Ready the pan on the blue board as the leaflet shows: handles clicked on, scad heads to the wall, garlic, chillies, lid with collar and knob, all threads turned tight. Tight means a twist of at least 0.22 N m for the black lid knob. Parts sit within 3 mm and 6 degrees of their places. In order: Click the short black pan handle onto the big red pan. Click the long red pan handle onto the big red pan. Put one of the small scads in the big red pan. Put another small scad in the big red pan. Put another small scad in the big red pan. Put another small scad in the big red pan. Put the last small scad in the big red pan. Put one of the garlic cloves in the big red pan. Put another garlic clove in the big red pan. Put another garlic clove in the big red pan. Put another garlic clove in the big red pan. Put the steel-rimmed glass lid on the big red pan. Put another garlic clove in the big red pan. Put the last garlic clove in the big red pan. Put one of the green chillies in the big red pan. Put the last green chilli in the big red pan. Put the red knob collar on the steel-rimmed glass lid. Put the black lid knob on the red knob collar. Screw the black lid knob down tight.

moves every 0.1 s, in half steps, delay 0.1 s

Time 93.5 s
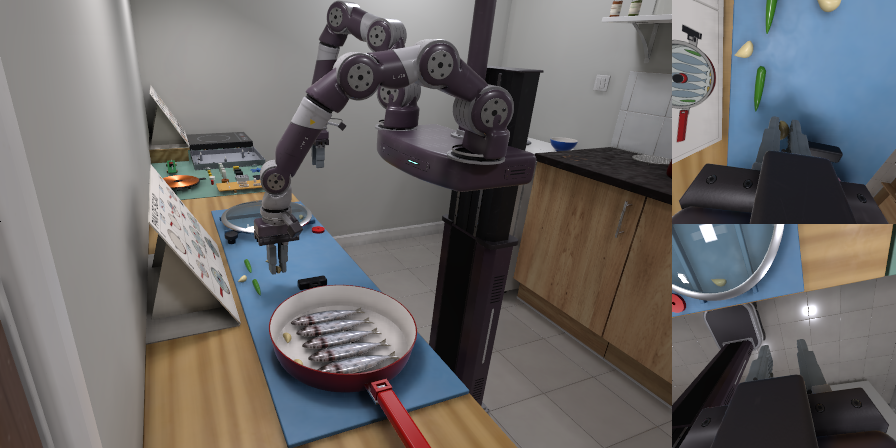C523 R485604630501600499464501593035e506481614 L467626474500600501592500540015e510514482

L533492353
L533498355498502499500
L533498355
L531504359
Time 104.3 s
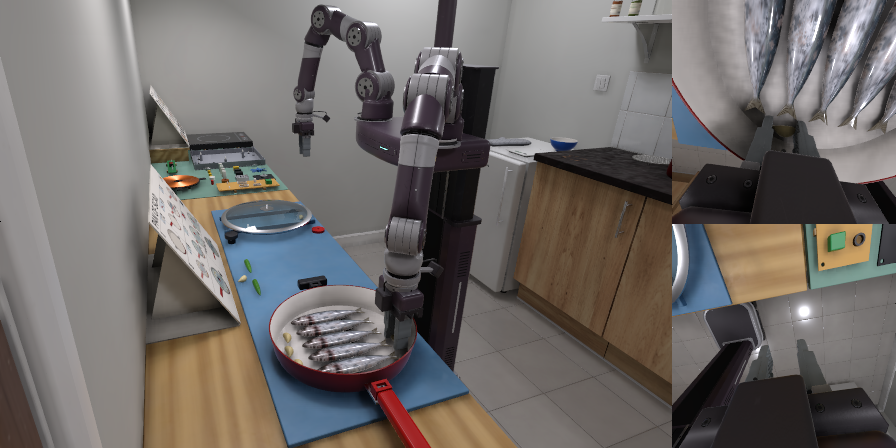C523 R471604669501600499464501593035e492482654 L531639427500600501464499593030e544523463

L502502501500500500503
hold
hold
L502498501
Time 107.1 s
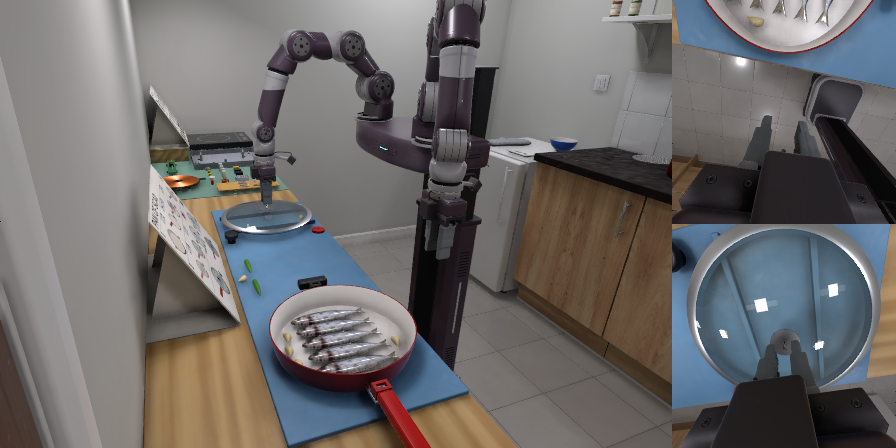C523 R445624585501600501464500593020e470502596 L554603457500600501463499593033e559482485

hold
R502498501
hold
hold
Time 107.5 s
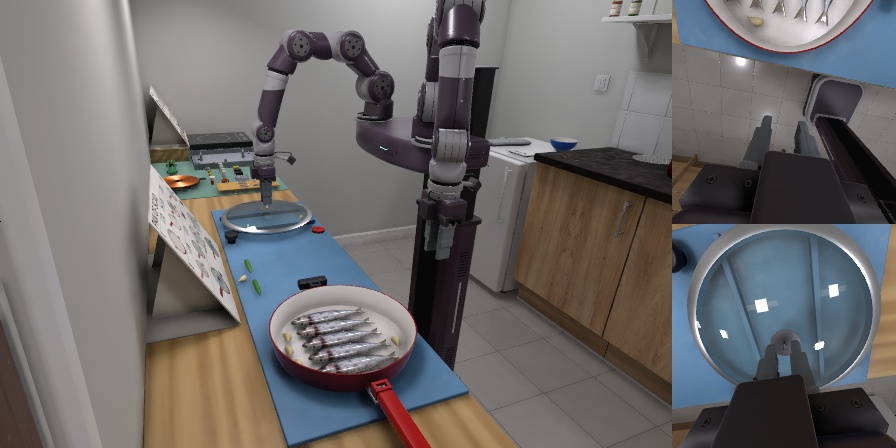C523 R445624585501600500464500593020e470502596 L554603457500600501463499593033e559482485

hold
R501506504
R501514504
R501520504
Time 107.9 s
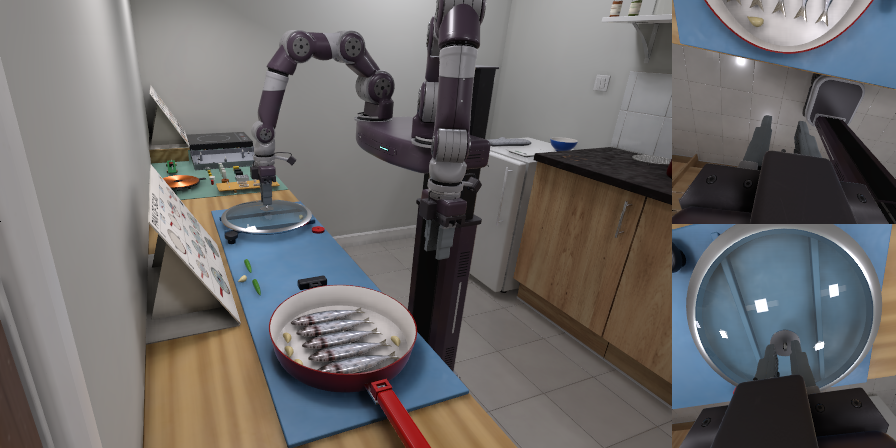C523 R445625585501600500464500593020e470502596 L554603457500600501463499593033e559482485

R501522504
R499514502
R501506503499500502480
R502502501
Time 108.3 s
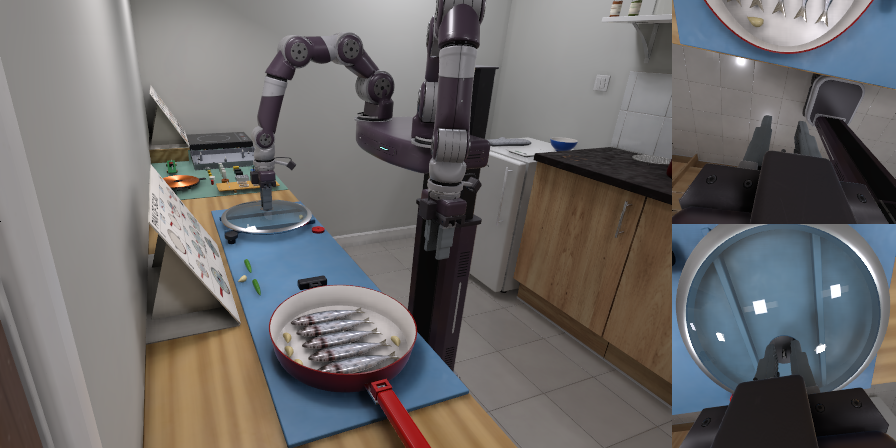C523 R445628585501600500464500593020e469506596 L554603457500600501463499593033e559482485

hold
hold
R503498505 L501498503
R506492515
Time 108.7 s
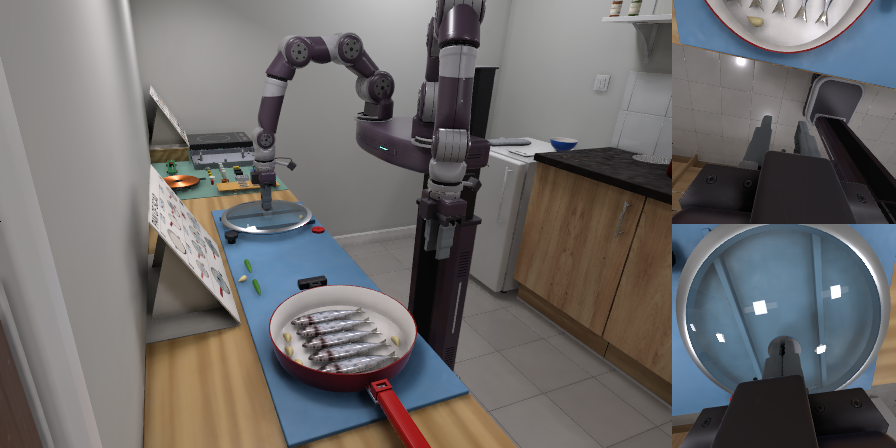C523 R445629586500600500464500593005e469506596 L554603457500600501463499593033e559482485

R512482533
R519470563
R530460590
R537452607
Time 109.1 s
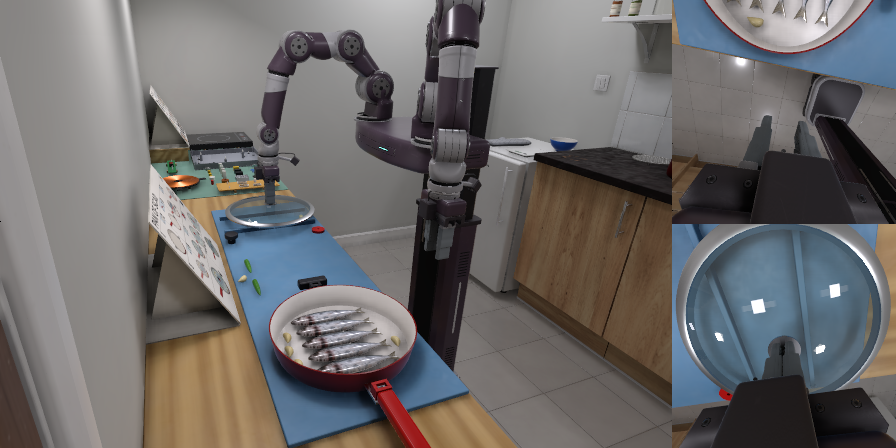C523 R448625595500600500464500593005e469502600 L554603457500600501463499593033e559482485

R536452610
R535456612
R536458610501500498500
R537458611
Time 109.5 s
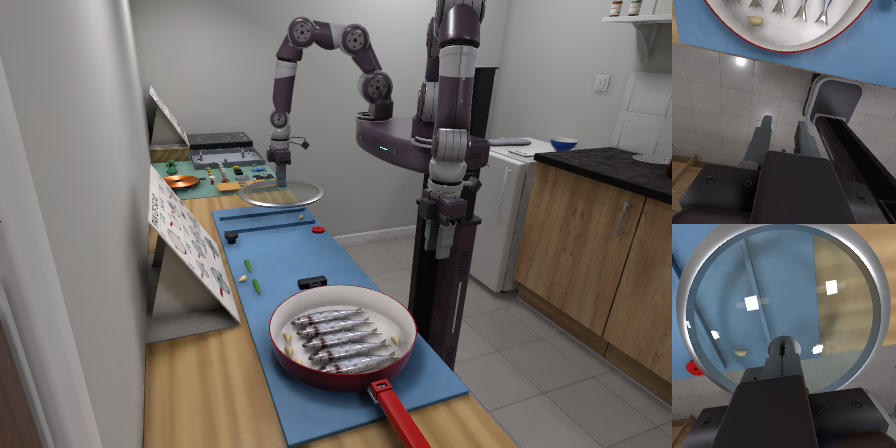C523 R455617617500600499464500593005e473493616 L554603457500600501463499593033e559482485

R537456611
R537456611
R537456611
R536462609
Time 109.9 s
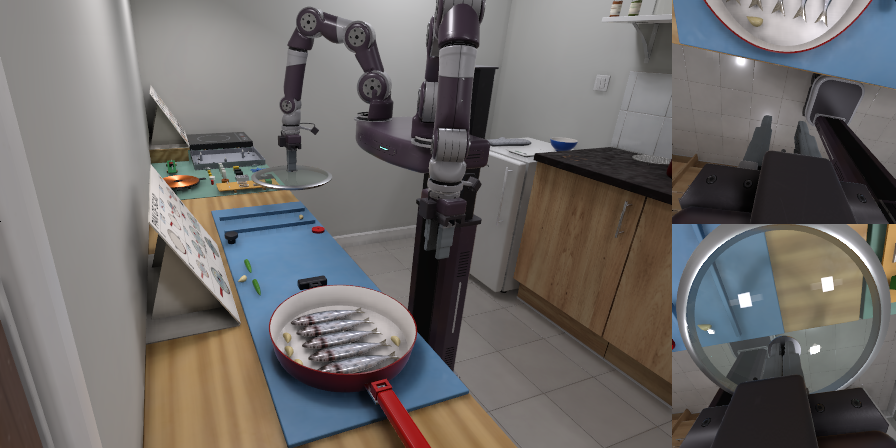C523 R462609640500600499464501593005e480485633 L554603457500600501463499593033e559482485

R537466611 L502500501
R537478607
R532486601
R525494573
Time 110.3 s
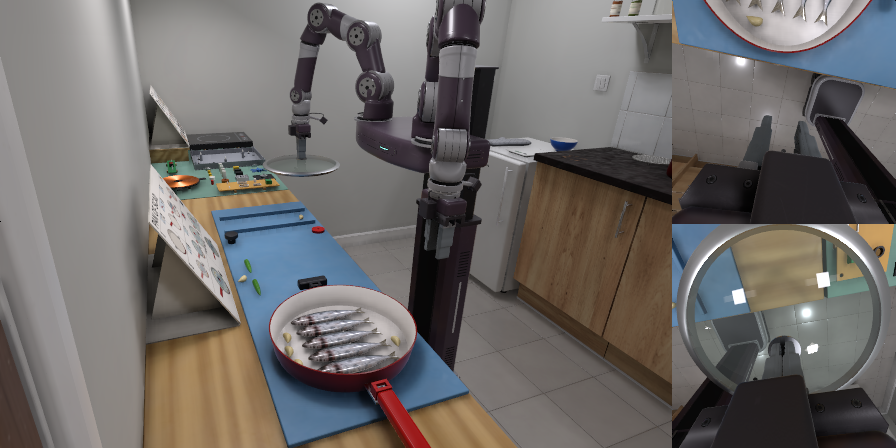C523 R469604662500600499464501593005e489481647 L554603457500600501463499593033e559482485

R514494542
R507494517502498501500
hold
hold
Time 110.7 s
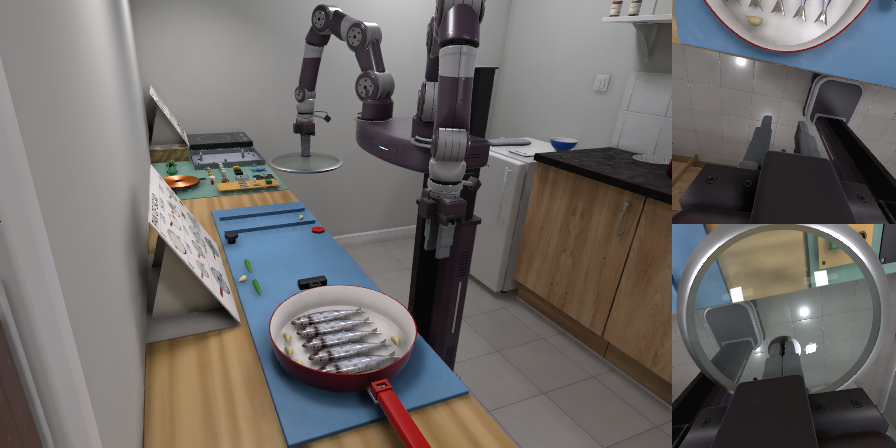C523 R472604670500600499463501593005e492481654 L554603457500600501463499593033e559482485

hold
hold
hold
R501494503
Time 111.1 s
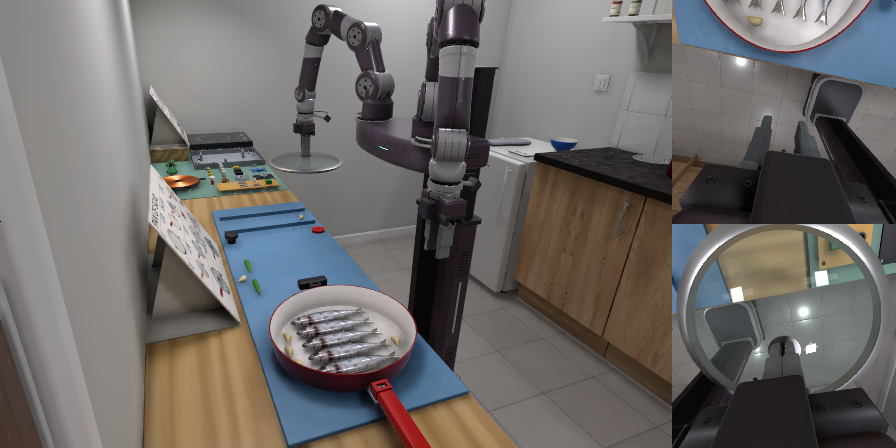C523 R472604670500600500463501593005e492481654 L554603457500600501463499593033e559482485

L503500499
R499494502
hold
L501500498
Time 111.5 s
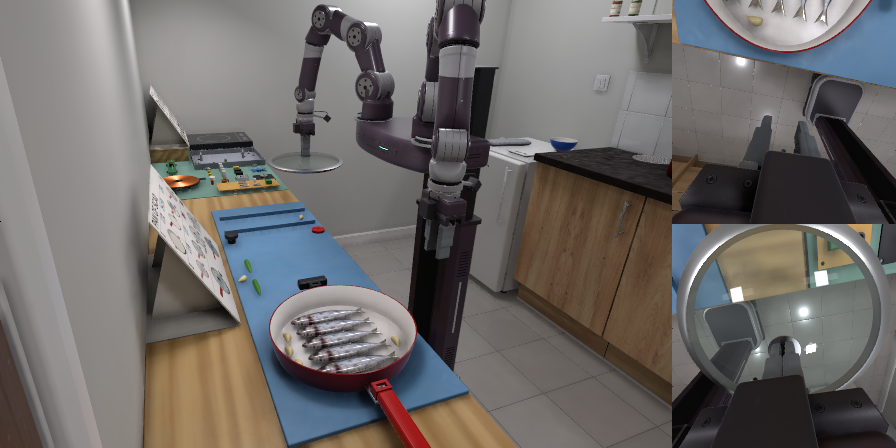C523 R471604670500600500463500593005e492481654 L554603457500600501463499593033e559482485

hold
hold
hold
hold
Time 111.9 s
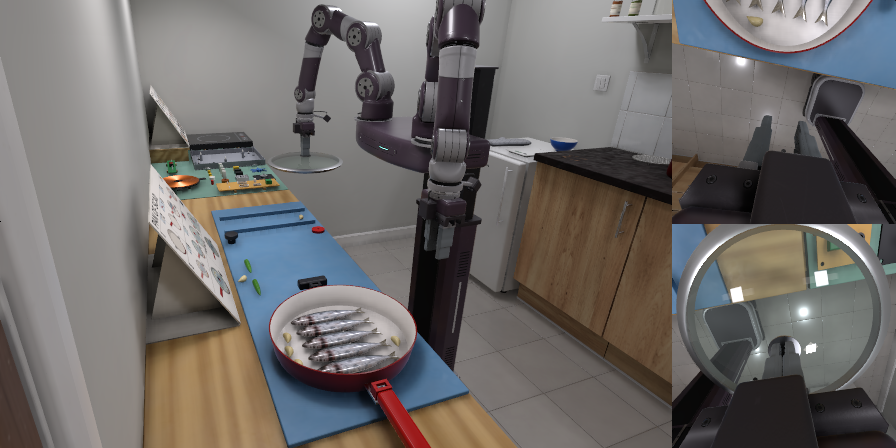C523 R471604670500600500463500593005e492481654 L554603457500600501463499593033e559482485

hold
L501500503
L493500516500502500500
L479500539
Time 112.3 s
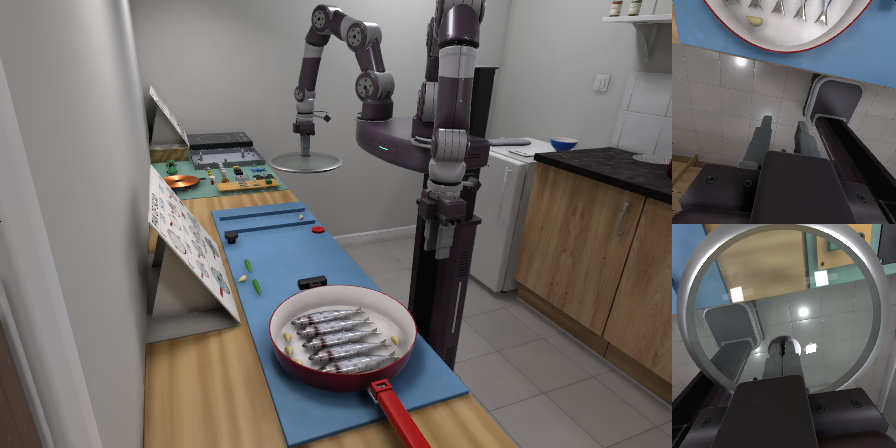C523 R471604670500600500463500593005e492481654 L554603457500600501463499593033e559482485

L454500576500504500500
L436498605500506500500
L429500622500506500500
L426502625500506500505
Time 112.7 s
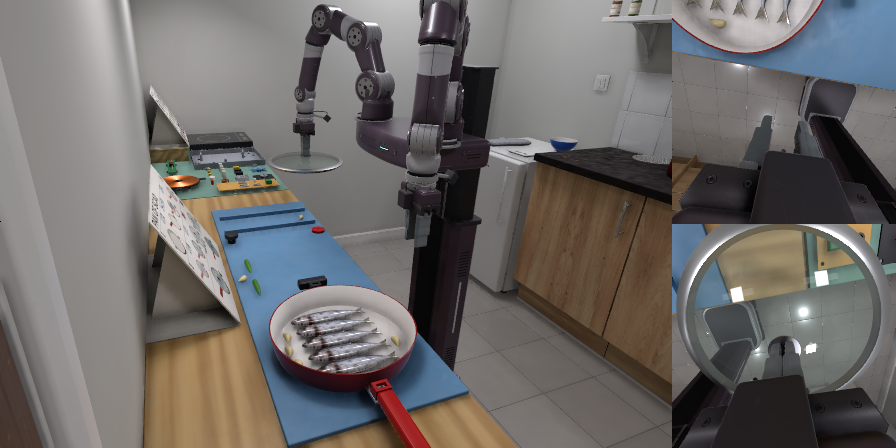C523 R471604670500600500463500593005e492481654 L544603474501600500466500594033e553480491

L424510629501506503500
Re502498501 L425520627503508503500e437512576
L449520593
L477510545
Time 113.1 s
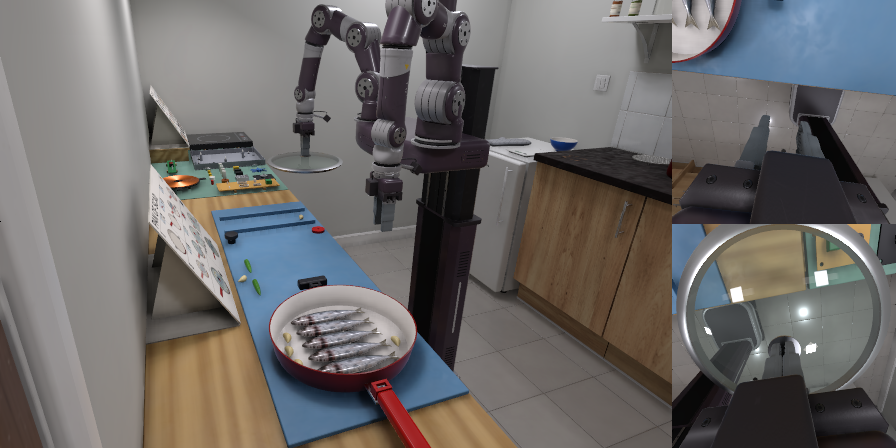C523 R471604670500600500463500593005e492481654 L529607500501600500472500596038e539479505

hold
hold
L501496496
hold
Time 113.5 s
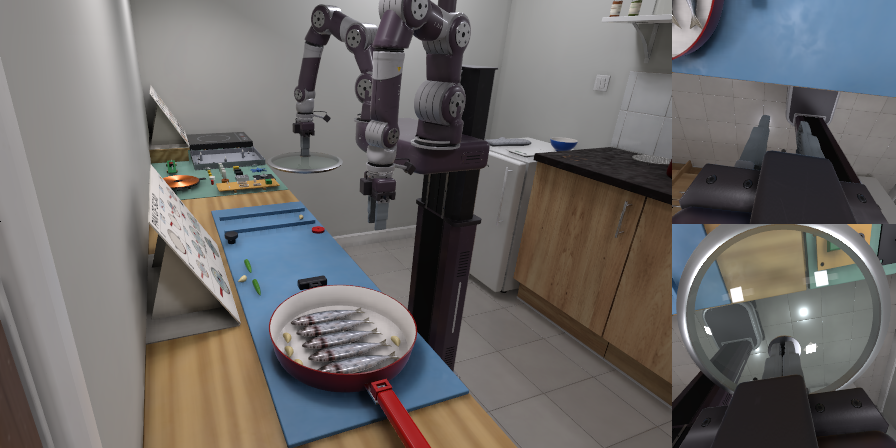C523 R471604670500600500463500593005e492481654 L527607503501600501471500596038e536480509

L494498500
L460498500
L420500506500502500500
L397500538500504500500
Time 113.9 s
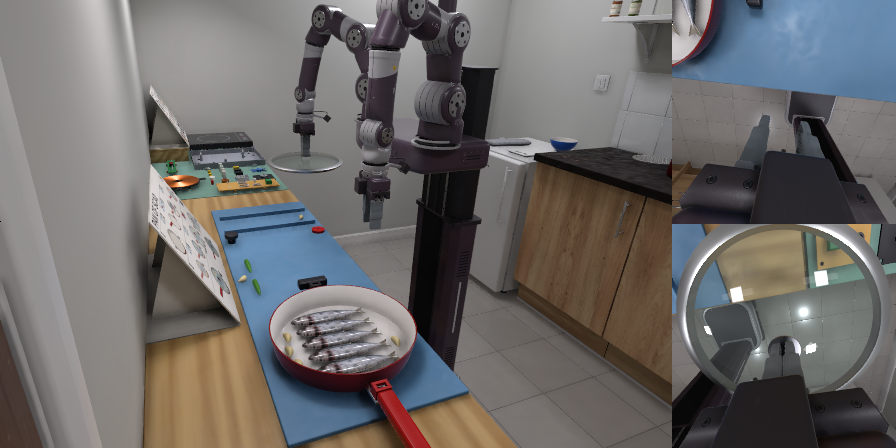C523 R471604670500600500463501593005e492481654 L522607503501600501471500596038e534480510

L387502575500506500500
L401510603499506502500
L418522616501506503500
L433534623503506503500
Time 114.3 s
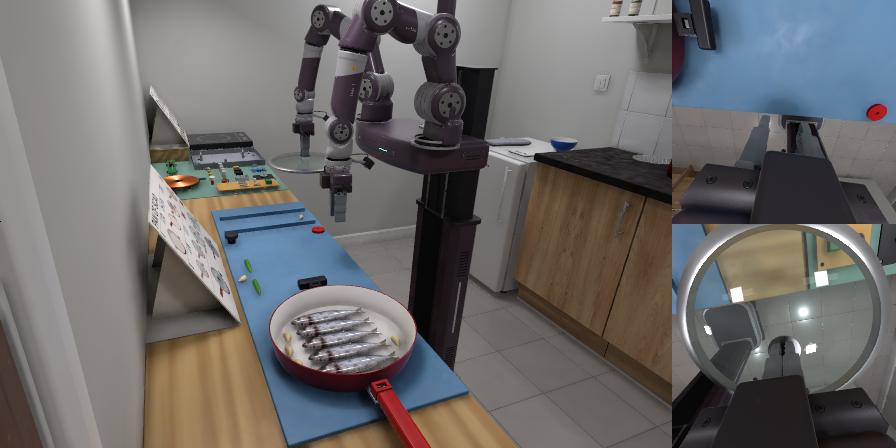C523 R471604670500600500463500593005e492481654 L500608519502600499475502597038e521483521

L445542625504506501500
L452544627504506501500
L454544628503506503500
L457546631503506503500
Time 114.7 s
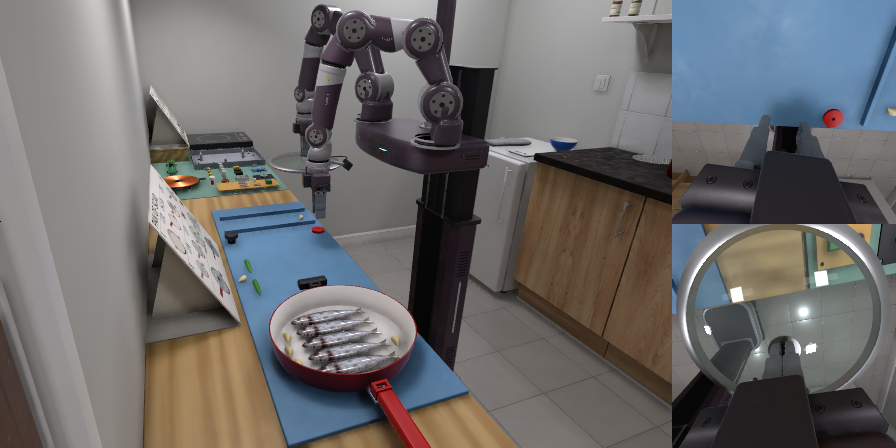C523 R471604670500600500463500593005e492481654 L488617545502600498479502598038e511492539

L461546632504506501500
L461546632504508501500
L462546631504508501500
L464544625504506501500
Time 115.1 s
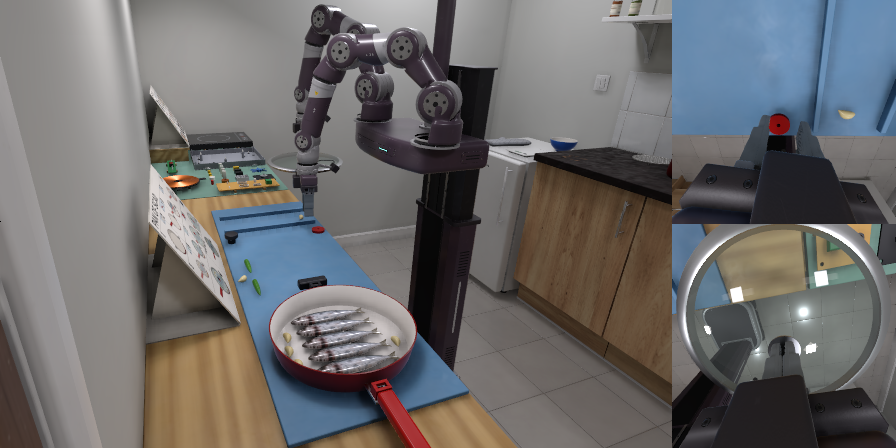C523 R471604670500600500463500593005e492481654 L479627572501600498484502599038e507505558

L467542615504504501500
L477532585
L486522548501502503500
L496508520501502503500
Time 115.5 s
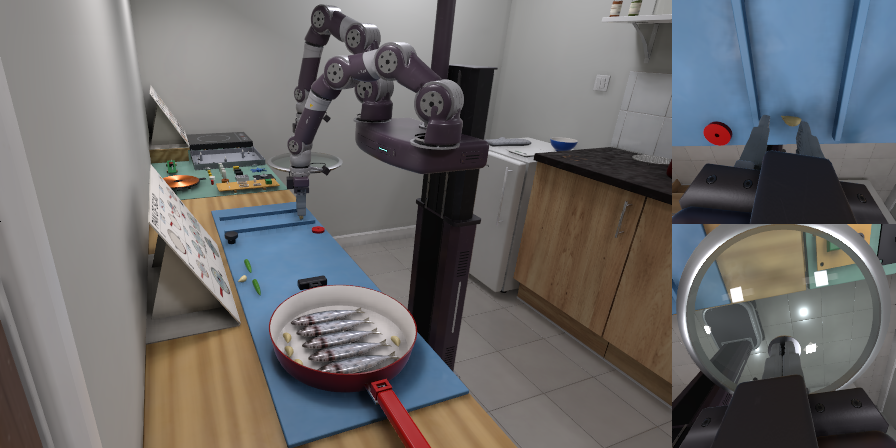C523 R471604670500600499463501593005e492481654 L473635593502600499486501599038e505518571

L501502504
hold
hold
hold
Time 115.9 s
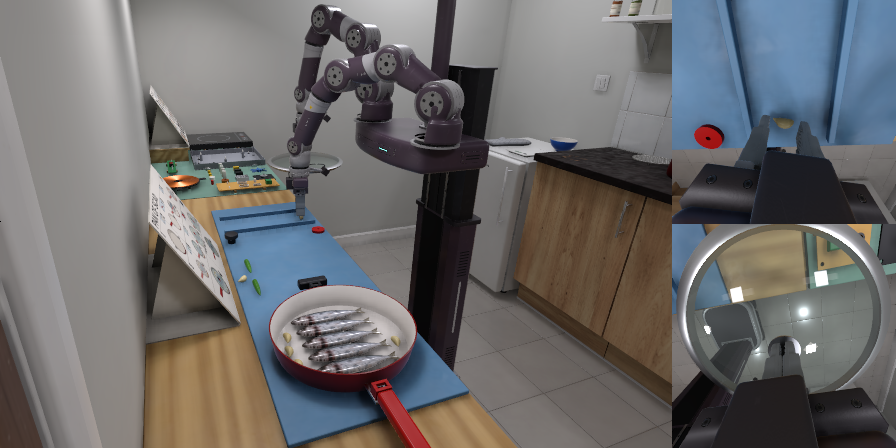C523 R471604670500600500463501593005e492481654 L472636594501600499487501599038e505520572

hold
L503498497
hold
hold
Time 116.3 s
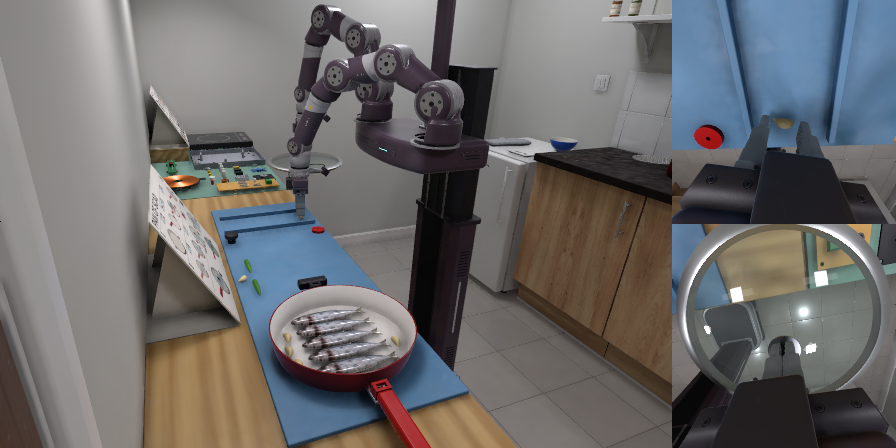C523 R471604670500600499463501593005e492481654 L472636594501600499487501599038e505520572

hold
L504504499502504501500
L504512499502508501500
L504520499500506500500
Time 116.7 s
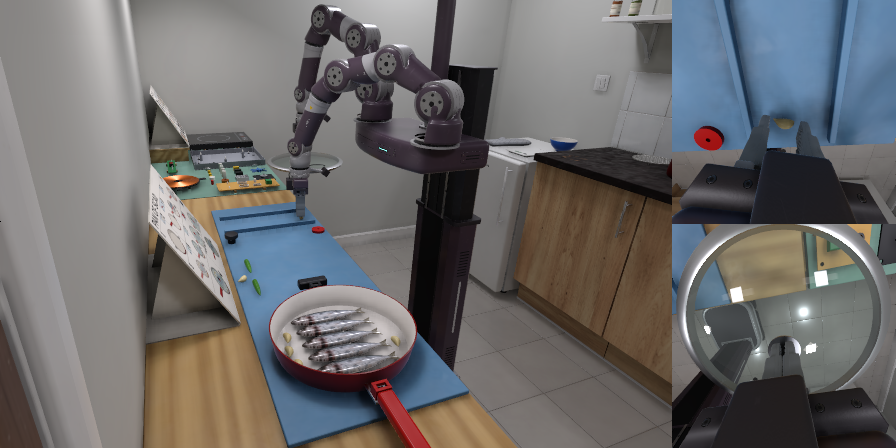C523 R471604670500600500463501593005e492481654 L473637594501600500489500599038e505521572

L503522499
L503514499
L503506499500500500490
hold
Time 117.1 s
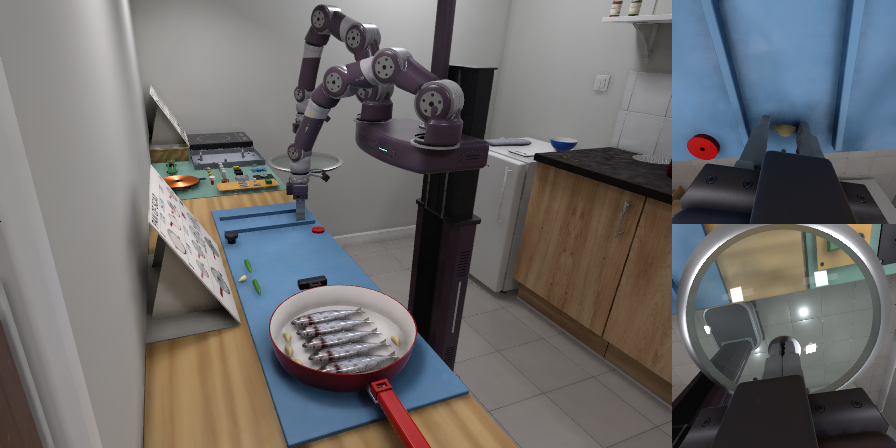C523 R471604670500600500463501593005e492481654 L473640594501600499491501600038e505524572

hold
hold
Re499498502 L504494495e509502492
L509474480502498501497
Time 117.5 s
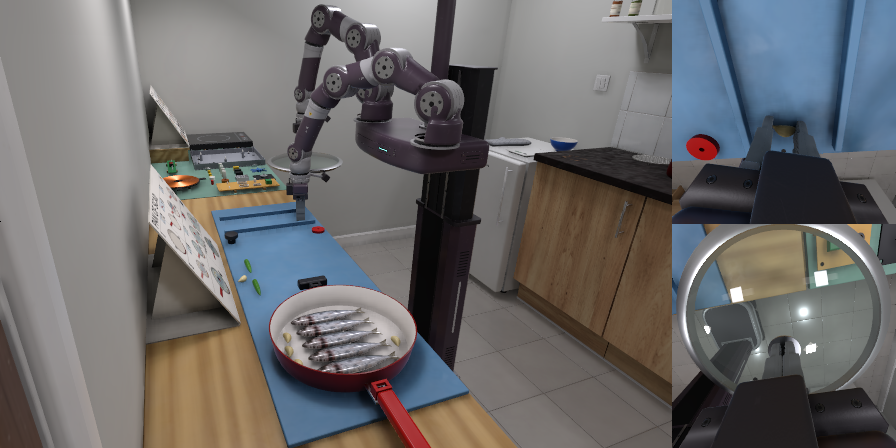C523 R471604670500600500463501593005e492481654 L473641594501600499491501600030e505525573

L516448457
L531426418500496500500
L542420385498494499500
L550444365498492499500
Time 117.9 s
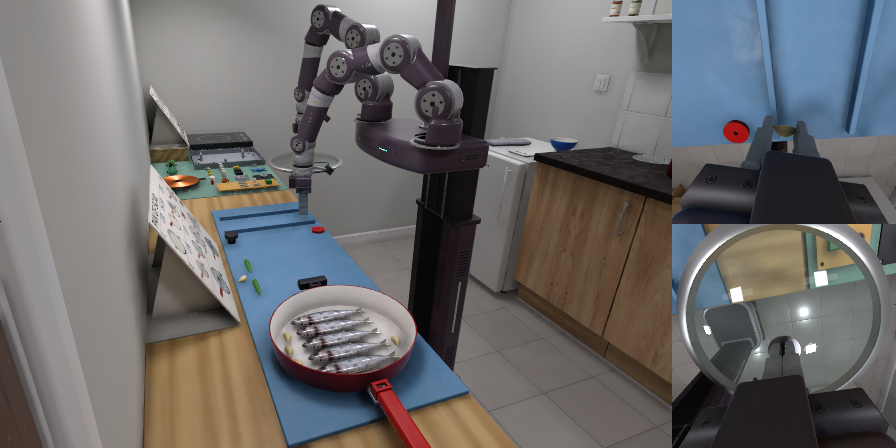C523 R471604670500600499463501593005e492481654 L477629582500600501488500599030e507514566

L552476361498494499500
L552496359499494497500
L550498359499492497500
R503494499 L551500363498492499500
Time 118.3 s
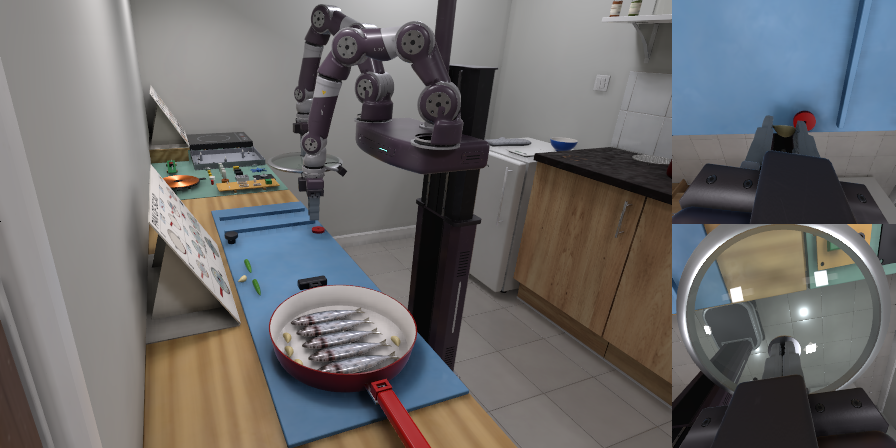C523 R471604670500600499463501593005e492481654 L486624554500600501484499599030e509502549

L552498359498492499500
L552498359498492499500
L552498359496492499500
L554500360496494499500
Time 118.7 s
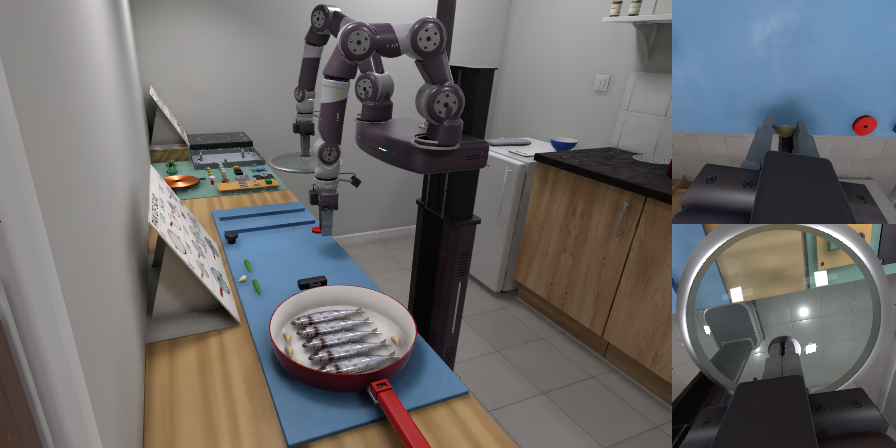C523 R471604670500600499463501593005e492481654 L496624526500600502478498598030e512499529

L555500358498494499500
L552500359498492499500
L551498357498492499500
L554500360498492499500
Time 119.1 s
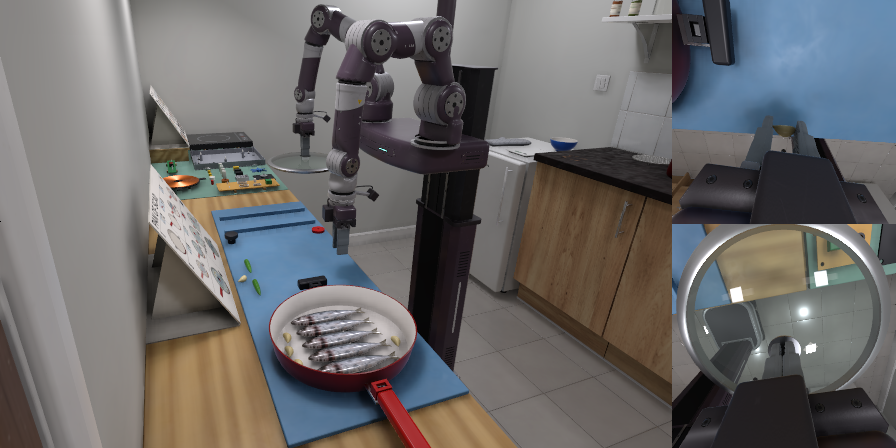C523 R471604670500600499463501593005e492481654 L506624498500600502473498596030e518498507

L555498358496492499500
L555498358496492499500
L554498360496494499500
L553500364498494499500
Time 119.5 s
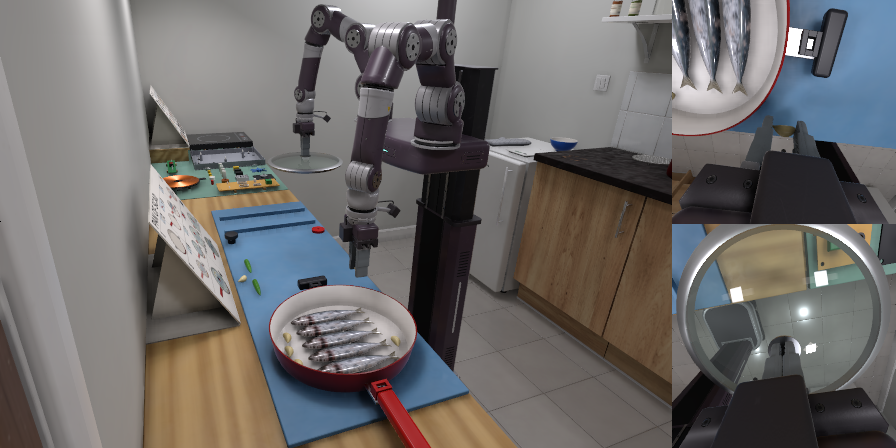C523 R471604670500600499463501593005e492481654 L515624469500600502468498595030e529500488

L547504374499494497500
L535524411497494497500
L521544448
L509550478
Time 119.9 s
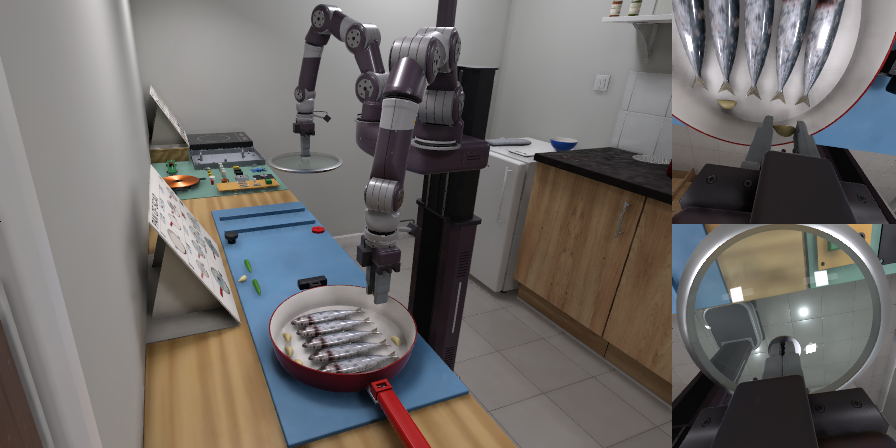C523 R471604670500600500463500593005e492481654 L523628448500600502465498594030e538506475

L504542493
L503524499
L504510501
hold
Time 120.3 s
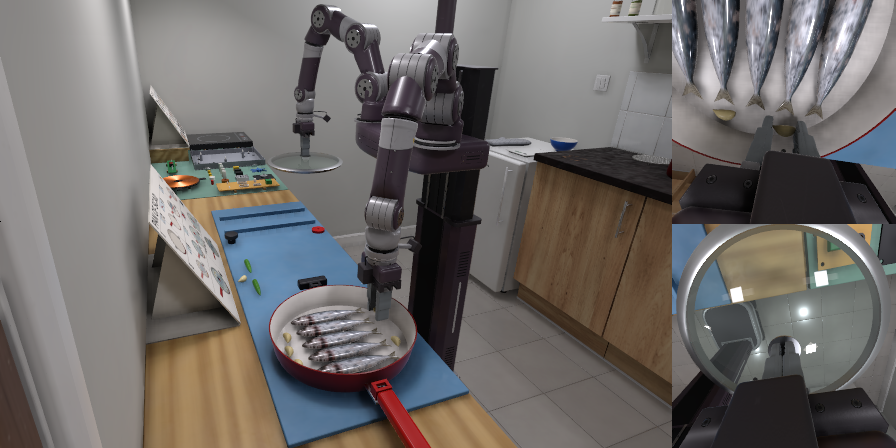C523 R471604670500600500463500593005e492481654 L523635446501600501464499593030e537514472

hold
L501504498
L501510498
L502516501
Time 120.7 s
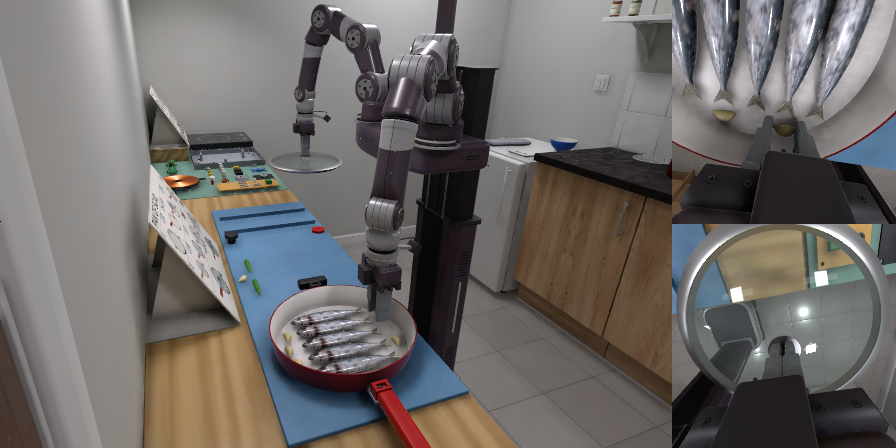C523 R471604670500600500463500593005e492481654 L523636446501600501464500593030e537515472

L504516501
L504512501
L503506499499500502503
hold
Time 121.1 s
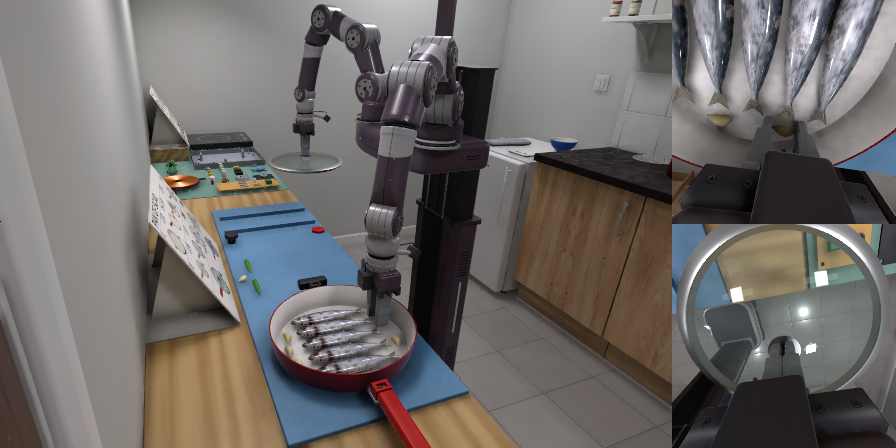C523 R471604670500600500463500593005e492481654 L524639446501600501465500593030e537518471

hold
hold
hold
hold
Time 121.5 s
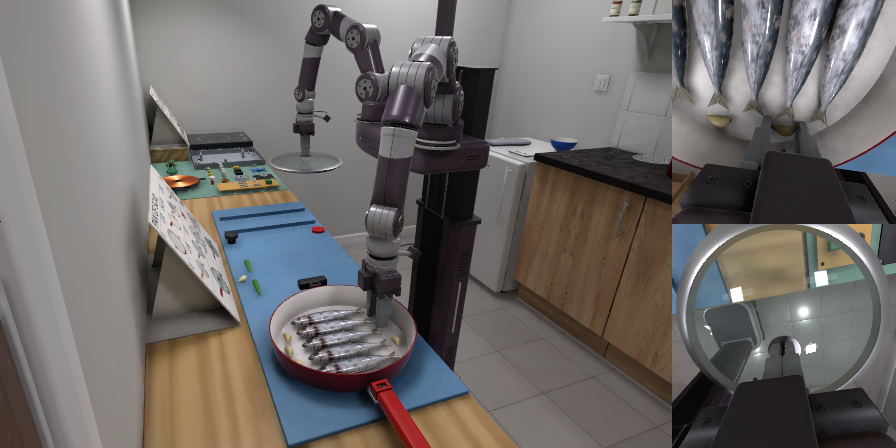C523 R471604670500600500463500593005e492481654 L524639446500600500464500593033e537518471

Re502498501 L499476502502498501500e503484511
L492452506502496501500
L464430520500490500500
L433428537500480500491
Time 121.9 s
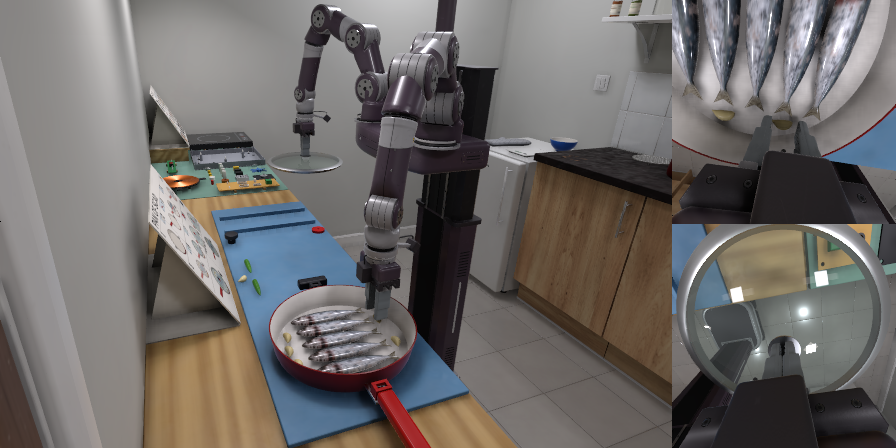C523 R471604670500600500463500593005e492481654 L522633447500600501462499593033e537514473

L403450553500472500500
L387480562502466501500
L378498565502464501500
L375500567502464501500
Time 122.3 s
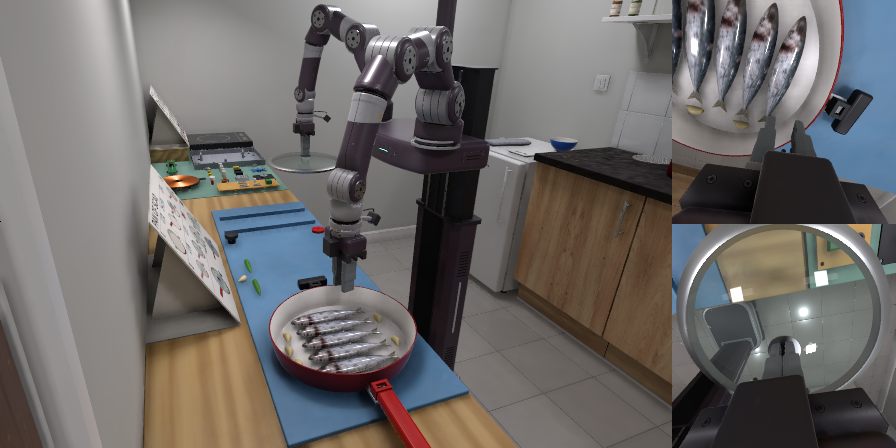C523 R471604670500600500463500593005e492481654 L501625458501600500444500583024e527506483

L380502566501466503500
L380504566501466503500
L380512566501464503500
L375522567501464503500
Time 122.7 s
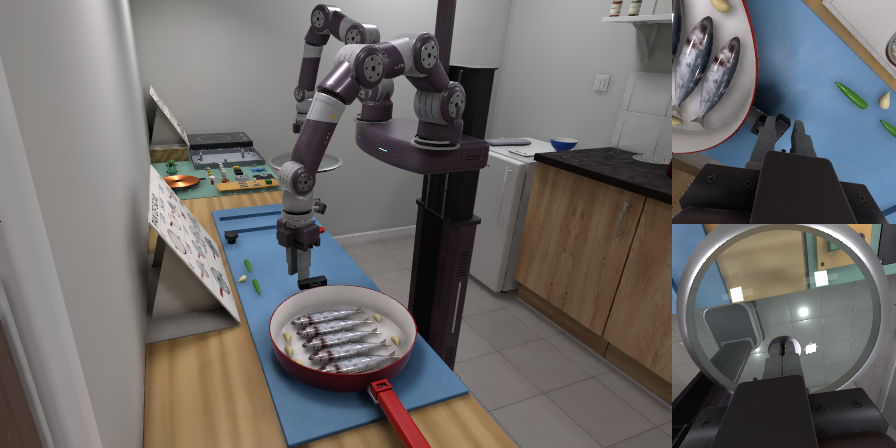C523 R471604670500600500463500593005e492481654 L476626471501600500425501567024e512511493

L375528567501464503500
L380530564501466503500
L398530555501470503500
L421528544501476503500
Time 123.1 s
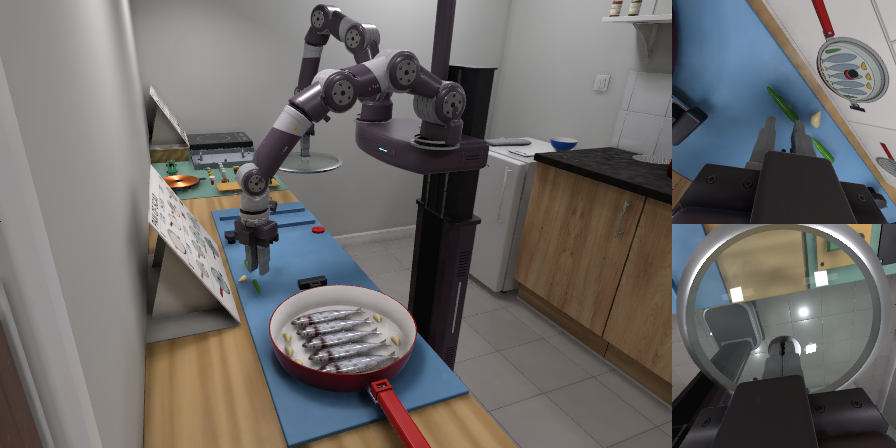C523 R471604670500600500463501593005e492481654 L451632485502600500411502546024e499524502

L457522524501486504500
L482514509
hold
hold
